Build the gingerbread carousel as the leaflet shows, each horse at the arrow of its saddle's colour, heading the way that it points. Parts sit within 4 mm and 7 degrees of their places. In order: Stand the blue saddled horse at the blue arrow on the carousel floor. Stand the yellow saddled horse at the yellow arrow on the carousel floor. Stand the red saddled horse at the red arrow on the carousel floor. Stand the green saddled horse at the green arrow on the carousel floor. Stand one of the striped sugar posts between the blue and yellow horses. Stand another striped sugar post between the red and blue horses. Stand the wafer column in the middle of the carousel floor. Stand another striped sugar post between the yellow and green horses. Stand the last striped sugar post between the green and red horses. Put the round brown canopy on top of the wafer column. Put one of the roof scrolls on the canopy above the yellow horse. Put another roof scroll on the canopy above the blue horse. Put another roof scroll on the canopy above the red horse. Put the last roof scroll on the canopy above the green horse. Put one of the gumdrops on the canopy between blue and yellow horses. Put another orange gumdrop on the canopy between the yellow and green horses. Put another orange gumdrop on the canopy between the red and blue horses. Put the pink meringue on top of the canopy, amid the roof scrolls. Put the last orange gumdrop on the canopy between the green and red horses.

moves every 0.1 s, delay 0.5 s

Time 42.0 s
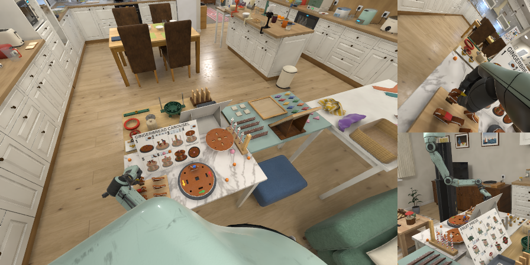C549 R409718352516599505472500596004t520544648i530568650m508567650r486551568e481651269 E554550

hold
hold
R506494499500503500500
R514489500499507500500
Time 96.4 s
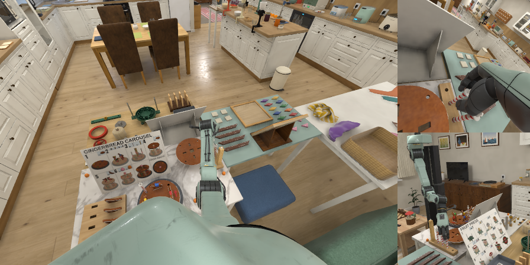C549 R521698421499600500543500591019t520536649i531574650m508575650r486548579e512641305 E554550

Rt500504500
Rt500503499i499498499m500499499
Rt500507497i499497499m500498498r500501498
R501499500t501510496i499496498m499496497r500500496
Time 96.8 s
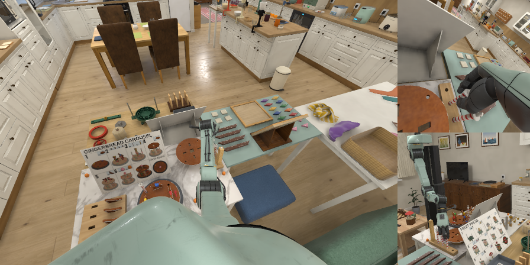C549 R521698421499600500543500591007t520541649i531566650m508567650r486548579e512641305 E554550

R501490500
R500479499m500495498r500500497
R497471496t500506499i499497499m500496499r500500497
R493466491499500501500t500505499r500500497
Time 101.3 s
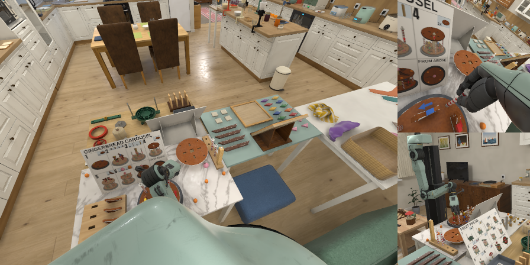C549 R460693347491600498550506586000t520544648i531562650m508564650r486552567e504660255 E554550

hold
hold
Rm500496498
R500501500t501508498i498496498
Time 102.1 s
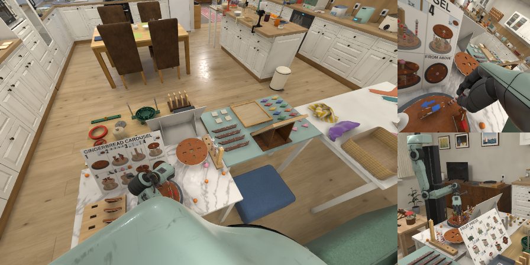C549 R456696345500600502550498586000t520544648i531562650m508564649r486551567e502659255 E554550

Rt500499500i500499500m500500499
Ri500501500m500501500
Rt500499500m500501500
Rt500499500i500502500m500502500
Rt500497500i500504500m500504500
Rt500493500i500510499m500510500r500499503
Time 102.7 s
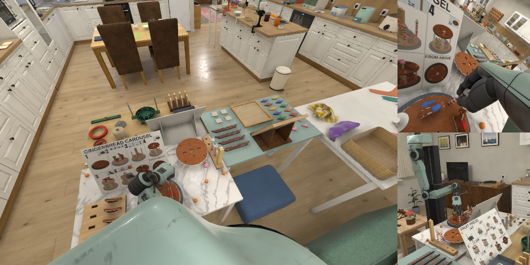C549 R456696345500600502550498586002t520543648i531563650m509565649r486551567e502659255 E554550

Rt500490500i500513498m500515500r500498507
Rt500488500i500519499m499518500r500497508
Ri499512501m500509501r500499507
Rt500496500i500504501m500502500r500500505
Rt499500500m500498500r500500503
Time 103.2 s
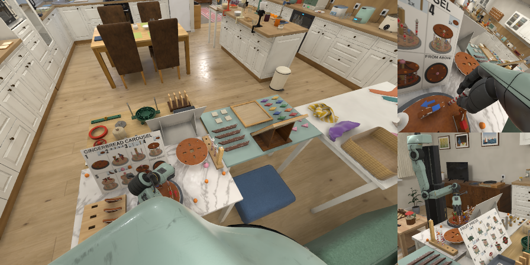C549 R456696345501600502550498586011t520539648i531568650m508570649r486551568e502659255 E554550

R498500497t500502500m500498500r500500502
R497500494
R497500494
R497498495
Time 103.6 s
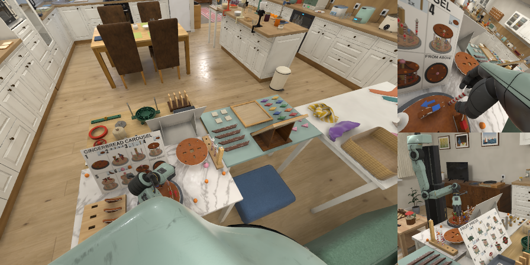C549 R456696345501600502550498586038t520528648i531584650m508585650r486549578e502660255 E554550

R499491499
R502483504
R505474507
R505468508
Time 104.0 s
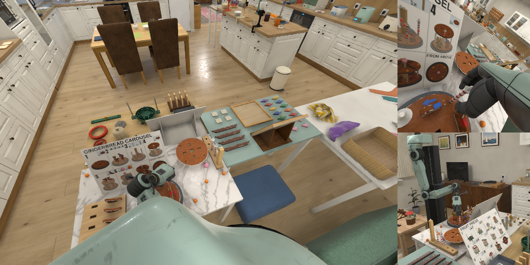C549 R455696344500600502550498586034t520530648i531583649m508583650r486549580e503660255 E554550

R504472508
R503481506
R501491503
R500497500
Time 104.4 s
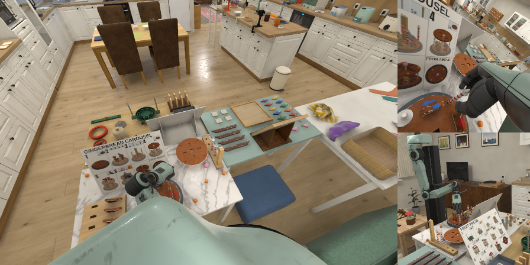C549 R456689345500600502550498586034t520530648i531583649m508583650r486549580e501659256 E554550

hold
hold
hold
R500496500e501497499
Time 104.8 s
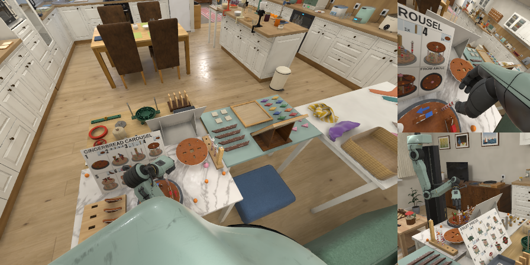C549 R457680347500600502550498586034t520530648i531583649m508583650r486549580e499659260 E554550

R500489500e501490499
R500481500e500483500
R500476500e499480501
R501475500e499480501
R501479500e500480500
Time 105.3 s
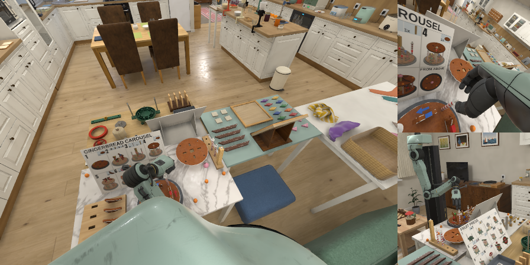C549 R457680347500600502550498587034t520530648i531583649m508583650r486549580e499659260 E554550

R500480500e500480499
R500480500e500480499
R500480499e500480499
R500480499e501480499
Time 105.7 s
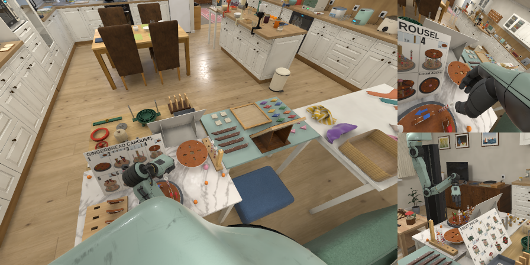C549 R457678347500600502550498587034t520530648i531583649m508583650r486549580e498658260 E554550

R500483500e501480498
R500489500e502483498
hold
hold
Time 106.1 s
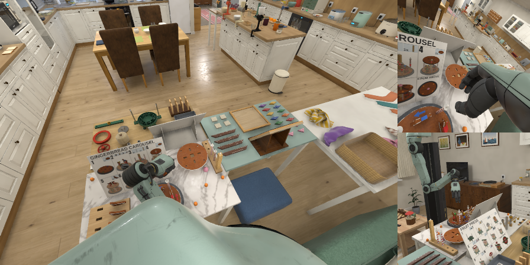C549 R457678347500600502550498587034t520530648i531583649m508583650r486549580e498658260 E554550

hold
hold
hold
R508494503501498501500t500496500i500503500m500504500
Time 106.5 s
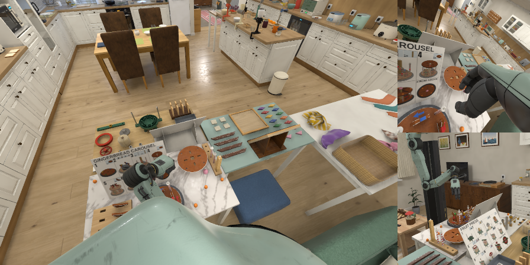C549 R457680347500600502550498586034t520530648i531583649m508583650r486549580e499659260 E554550

R517490507502495502500
R529493513503492503500i500503500
R539499517503489504500
R542503517503489505500
R538504516503489505500
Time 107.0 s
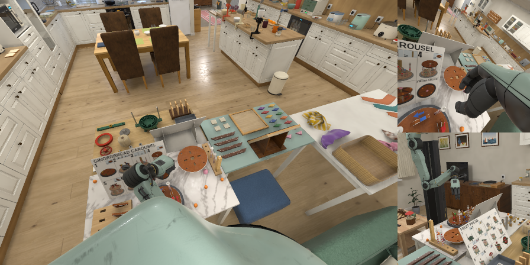C549 R458679347500600502550498587034t520530648i531583649m508583650r486549580e499659259 E554550

R535505516503489505500
R534505516503489505500
R534505515502489505500
R535505515502489505500
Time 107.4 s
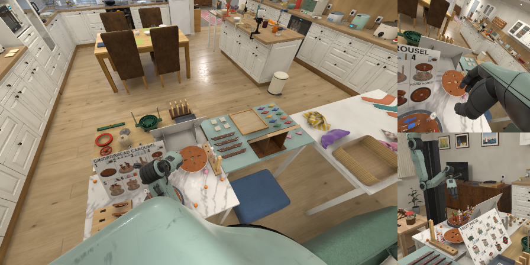C549 R471678353494600505537498593041t520526648i531586649m508587650r486549580e507660254 E554550

R535505515502489505500
R535506516501489505500
R536506517500489506500
R537506517500488506500
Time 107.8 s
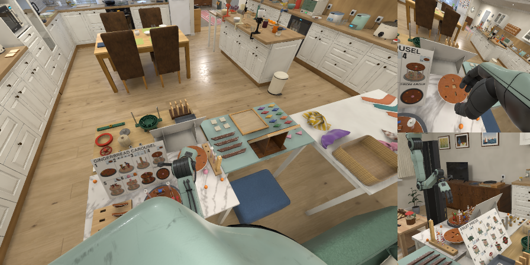C549 R487680361485599506521497598042t520526648i531587649m508587650r486549580e511660250 E554550

R539506518499487506500
R542506520498487506500
R544506521498487506500
R542508520498488505500
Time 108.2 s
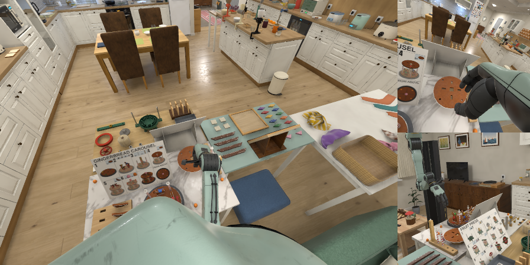C549 R502682367476597504503497600042t520526648i531587649m508587650r486549580e513660257 E554550

R538509518497490504500
R531511515497492504500
R520513510499494502500
R510513504500497500500
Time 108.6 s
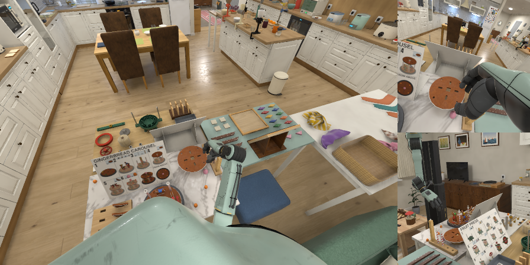C549 R519685375466594496483498598042t520526648i531587649m508587650r486549580e522656274 E554550

R503507500
hold
R500500500500500500500
R500500500
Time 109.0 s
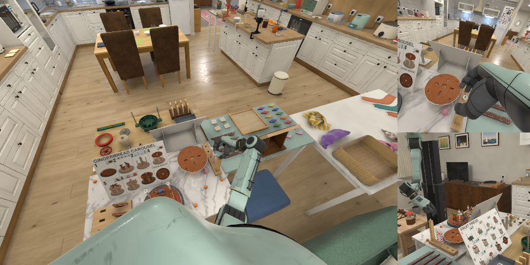C549 R534690382460591487468500595042t520526648i531587649m508587650r486549580e533649287 E554550

hold
hold
hold
R500509500
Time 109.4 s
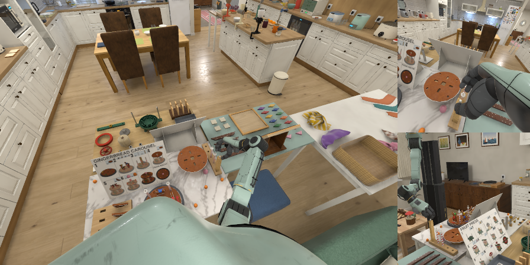C549 R536692383460591486466500594042t520526648i531587649m508587650r486549580e534648288 E554550

R501519500
R501526499
R502529499500500499500
R501526498
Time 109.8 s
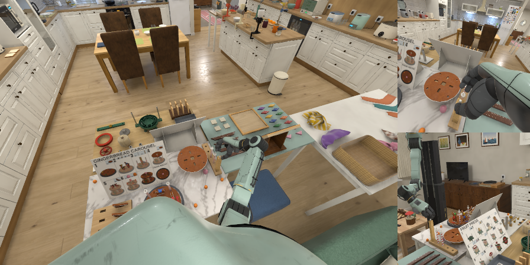C549 R536692383460591486466500594042t520526648i531587649m508587650r486549580e534648288 E554550

R501518499
R501509499
hold
R500500500
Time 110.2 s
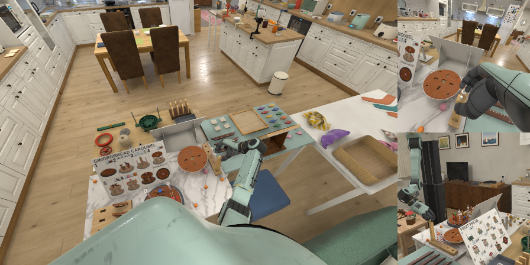C549 R536701383460590485466500594042t520526648i531587649m508587650r486549580e534648288 E554550

hold
Rt500501500m500499500
Rt500505500i500496500m500495500
hold
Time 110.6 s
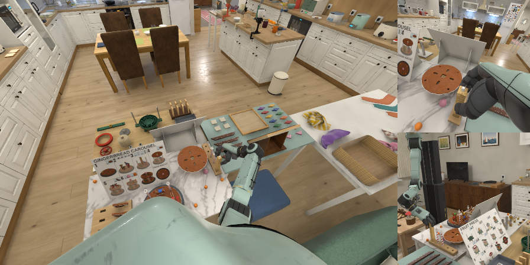C549 R537708382461591485466500594042t520526648i531587649m508587650r486549580e534648288 E554550

Rm500495500
Rt500503500i500496500m500495500
Rm500495500
Rt500503500i500496500m500495500
Rt500503500i500496500m500495500
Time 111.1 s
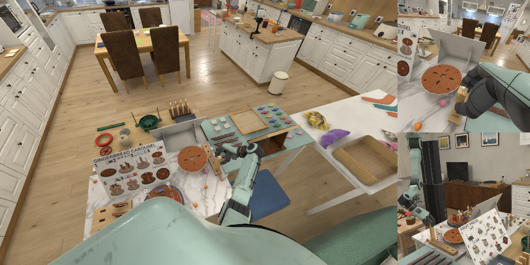C549 R537708382461591486466500594034t520530648i531584649m508583650r486549580e534648288 E554550

Rt500503500m500495500
Rt500503500i500496500m500498500
R500498499t499499500i500496500m500501500
R500491499i500496500
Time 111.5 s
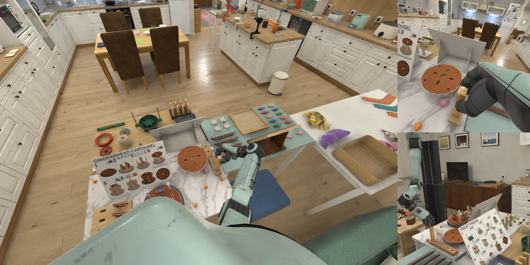C549 R537708382461591486466500594026t520533648i531579650m508577650r486549580e534648288 E554550

R500481500t500504499i499500500m500497499
R498471499t501512498i499498499m500493498r500500498
R494465497500499499500t502519496i499494498m499491497r500500496
R485462491499499499500t502519495i499492497m499490496
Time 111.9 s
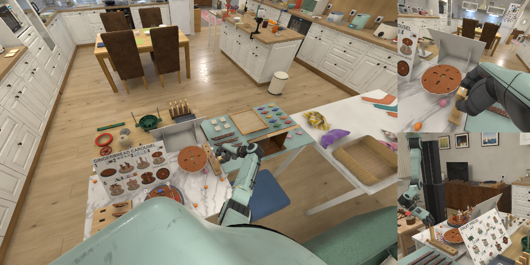C549 R537708382461591486466500594022t520533649i531575650m508575650r486549580e534648288 E554550

R474461485499500499500t502519494i499491497m499489495r500500497
R463467479499500498500r500500497
R454477474498500498500r500500497
R449486470498500499500t501518495m500489496r500501497
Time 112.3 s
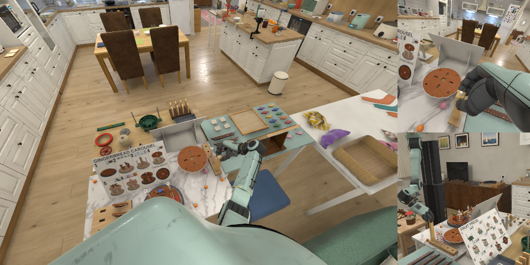C549 R536696382462591486466500594019t520536649i531574650m508574650r486549577e533649287 E554550

R447493469498499499500r500501497
R446497469498499498500
R447499470498500498500r500501497
R447500470498500498500
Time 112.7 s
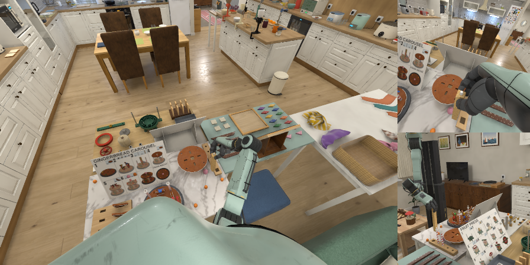C549 R520682373465593485466502594018t520536648i531574649m508574650r486549573e524654278 E554550

R447501469
R447501469499500499500r500501498
R448500470498500498500
R450501471498499498500
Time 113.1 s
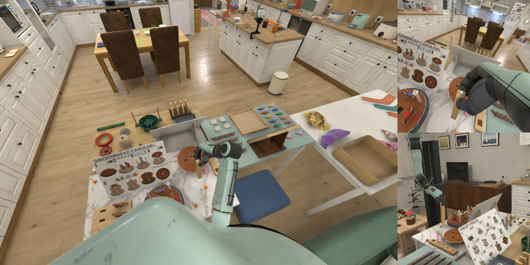C549 R497680360469594483467506594018t520536648i531574649m508573650r486550570e515659264 E554550

R451503472499500499500
R452508473499500499500
R453513473499500499500
R458522475498500499500
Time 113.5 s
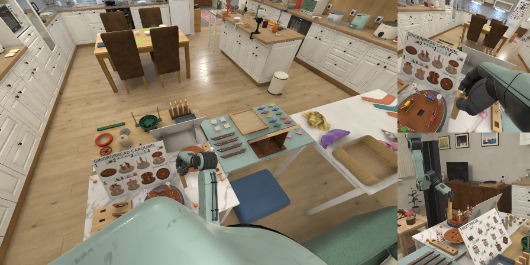C549 R473680346473594481467509594018t520536648i531574649m508573650r486551567e511660252 E554550

R467532480
R478534487499500500500
R490528495
R498518499
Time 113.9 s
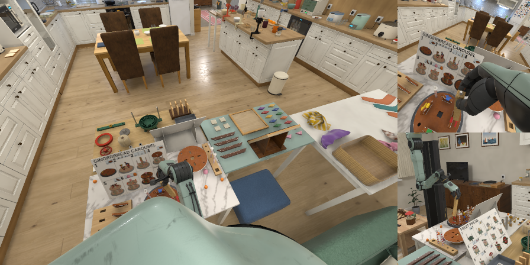C549 R451684334476595480467512594018t520536649i531573649m508573650r486551567e511660246 E554550

hold
R502502500500500500500
hold
hold
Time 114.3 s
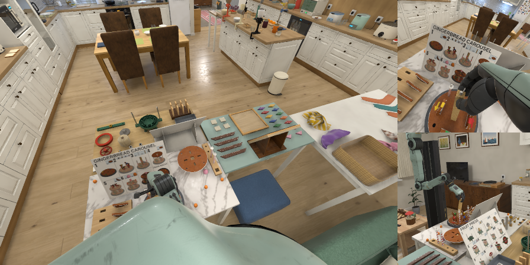C549 R441697328478595478468514594018t520536649i531573649m508573650r486551567e513660243 E554550

hold
hold
hold
R501499500
R501495501501501500500
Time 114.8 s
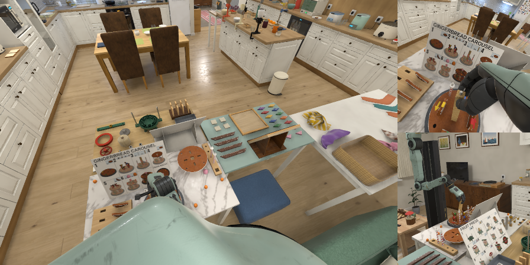C549 R441698328477595478467514594018t520536649i531573649m508573650r486551567e513660243 E554550

R501493502503502500500t501516495i498493498m499491496
R502494502503503500500t501513497i499495499m499492497
hold
R500498501
R500499501i499494498m500494497
hold
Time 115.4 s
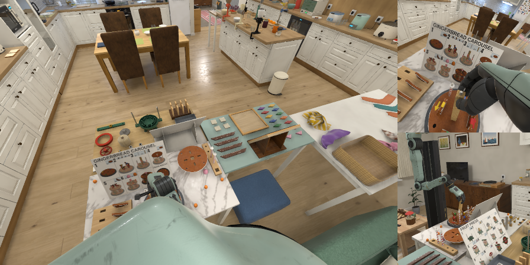C549 R441697328477595480469512594018t520536649i531573649m508573650r486551567e514660242 E554550

hold
hold
hold
R500499500501504499500
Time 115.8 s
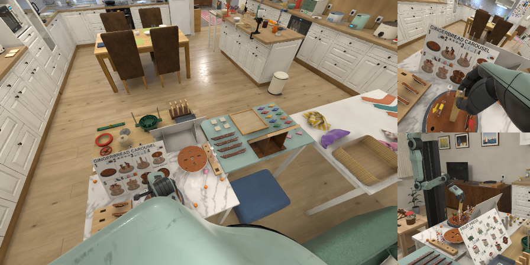C549 R441696329476596482471511595017t520537649i531574650m507572650r486551567e514660242 E554550

R499499501502507498500
R499498500503507498500
R500498500503507498500
R500501500t500512496
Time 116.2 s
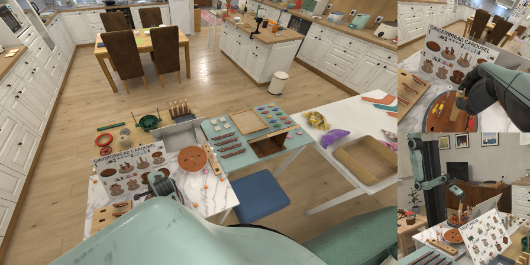C549 R441696329476596482471511595017t520537649i531574650m507572650r486551567e514660242 E554550

R500504500t500513496i499493498m500493497
R500504500t500512497
R500503500t501512497
R500503500500501500500
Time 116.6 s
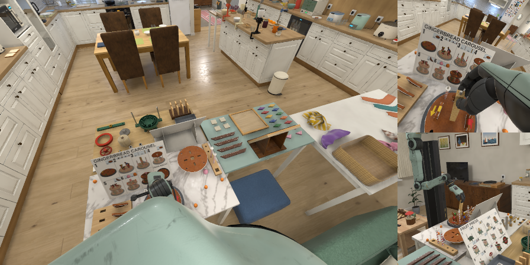C549 R441695329477597487480508598017t520537649i531574650m507572650r486551567e515660241 E554550

R499503500
R497502501
R497501502
R499500500501500502500
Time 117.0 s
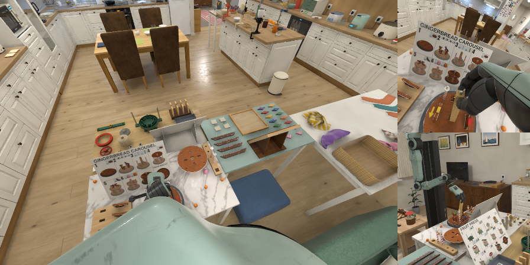C549 R441696329478597489482508598017t519537648i531574650m508572650r486551567e515660241 E554550

R503500498502500504500
R509501496503500506500
R514502493503500507500
R516503492504500508500t502514496i498493498
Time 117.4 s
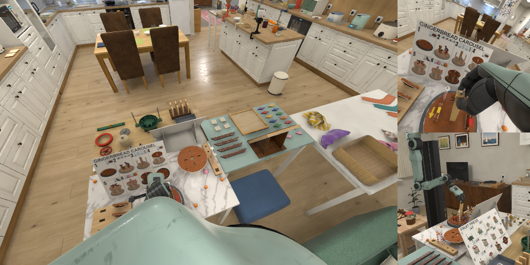C549 R440698330478597489483508598017t519537648i531573650m508572650r486551567e515660242 E554550

R515504493504500508500t502516495i498492497m500492496
R512505494503500506500t502518495i498491497m500491496
R508506496502500504500
R504507498
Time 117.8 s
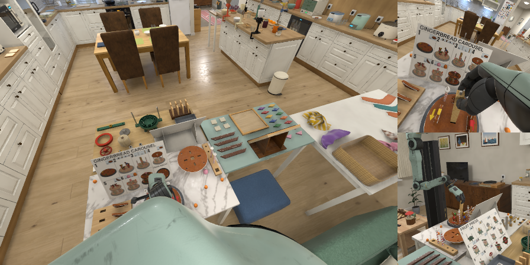C549 R442698329471595492483503598017t519537648i531574650m508572650r486551567e519659235 E554550

R502506499
R501504500
hold
hold
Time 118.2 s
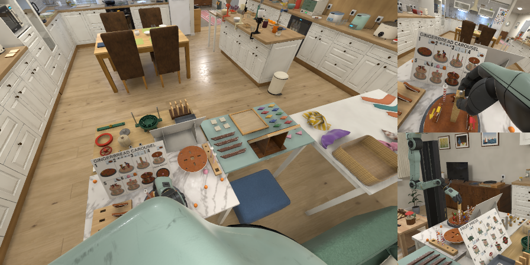C549 R448699326462592496482496598017t519537648i531574650m508572650r486551567e524658225 E554550

hold
Rt501509498i499495499m500495498
Rt500501500i500499500m500499500
Rt500499500i500501500m500501500
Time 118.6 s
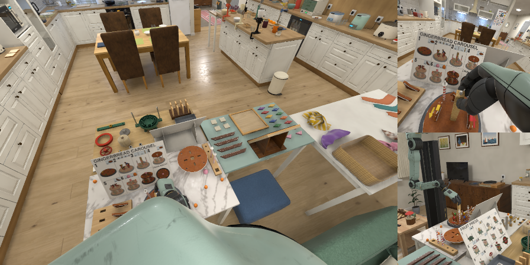C549 R449702326461592497482496598017t519537648i531574650m508572650r486551567e524657225 E554550

hold
Rt500499500i500501500m500502500
Ri500501500m500502500
Rt500495500i500505500m500506500r500500501
Rt500492500i500508500m500510500r500498506
Rt500491500i500509500m500511500r500497508
Rt500495500r500497508
Rr500499506
